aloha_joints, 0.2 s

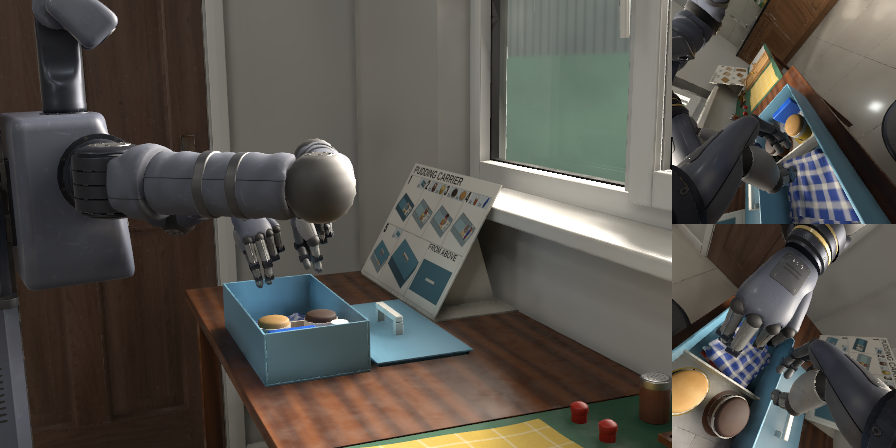R joints 90 53 -90 122 88 -55 -15, 449 -105 152, 17 -8 -98, 16 99 -5, 24, tips 15 27 125, 24 66 126, 6 66 125, -10 40 66, -21 39 60. L joints 56 25 -64 126 65 -74 -12, 363 -55 127, 20 -8 -98, 13 99 -6, 27, tips 15 -26 124, 24 -68 125, 6 -68 125, -10 -41 64, -21 -39 59. Torso joints 611. Base. Camera -189 -1437 508, 45 87 -19, 89 -46 -3
[0.983, 0.429, -1.112, 2.196, 1.138, -1.284, -0.208, 0.28, 0.015, -0.026, 0.124, 0.024, -0.068, 0.125, 0.006, -0.068, 0.125, -0.010, -0.041, 0.064, -0.021, -0.039, 0.059, 1.567, 0.928, -1.566, 2.129, 1.542, -0.959, -0.268, 0.25, 0.015, 0.027, 0.125, 0.024, 0.066, 0.126, 0.006, 0.066, 0.125, -0.010, 0.040, 0.066, -0.021, 0.039, 0.060, 0.611, 0.000, 0.000, 0.000]

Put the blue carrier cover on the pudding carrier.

[1.013, 0.397, -1.086, 2.167, 1.098, -1.318, -0.086, 0.47, 0.015, -0.016, 0.124, 0.024, -0.077, 0.125, 0.006, -0.077, 0.125, -0.010, -0.041, 0.066, -0.021, -0.039, 0.059, 1.561, 1.080, -1.521, 2.121, 1.701, -1.004, -0.478, 0.25, 0.015, 0.028, 0.125, 0.024, 0.067, 0.126, 0.006, 0.066, 0.125, -0.010, 0.041, 0.066, -0.021, 0.039, 0.059, 0.611, 0.000, 0.000, 0.000]
